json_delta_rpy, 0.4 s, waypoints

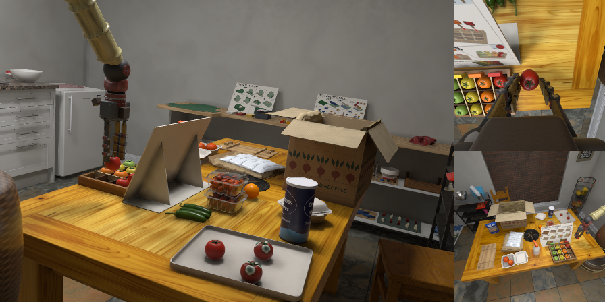R 570 139 953, -1 -1 -100, -96 -27 1, 45. Base. Camera -201 -967 1302, 76 62 -22, 65 -76 11

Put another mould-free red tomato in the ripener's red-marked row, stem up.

{"arm": {"position": {"x": 81.2, "y": 131.1, "z": -44.6}, "rotation": {"roll": 0.5, "pitch": -0.3, "yaw": 0.5}, "grip": 0.33}}
